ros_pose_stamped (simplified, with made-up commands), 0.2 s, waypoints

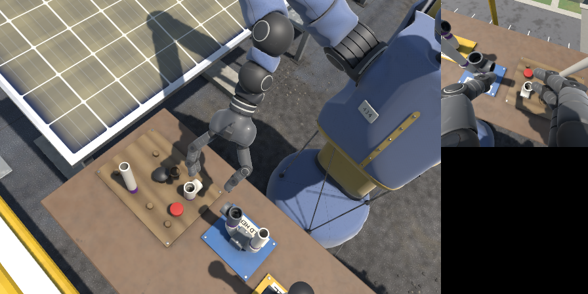R 700 -162 179, 62 26 -74, 41 -91 2, 73, tips 0 -48 176, 15 47 178, -15 47 178. Base. Camera 946 71 939, -36 -33 -87, -77 63 8
pose: {position: {x: 0.6998, y: -0.1618, z: 0.1788}, orientation: {x: -0.912, y: -0.199, z: -0.351, w: 0.066}}
gripper: {position: 0.0729}
thumb: {thumb_x: 0.0000, thumb_y: -0.0485, thumb_z: 0.1764}
index: {index_x: 0.0152, index_y: 0.0470, index_z: 0.1780}
middle: {middle_x: -0.0152, middle_y: 0.0469, middle_z: 0.1779}
base: {forward: 0.0000, left: 0.0000, turn_left: 0.000}

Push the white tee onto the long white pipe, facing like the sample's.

pose: {position: {x: 0.7094, y: -0.1968, z: 0.1525}, orientation: {x: -0.915, y: -0.249, z: -0.309, w: 0.078}}
thumb: {thumb_x: 0.0000, thumb_y: -0.0487, thumb_z: 0.1764}
index: {index_x: 0.0152, index_y: 0.0467, index_z: 0.1779}
middle: {middle_x: -0.0152, middle_y: 0.0476, middle_z: 0.1779}
base: {forward: 0.0000, left: -0.0001, turn_left: 0.000}
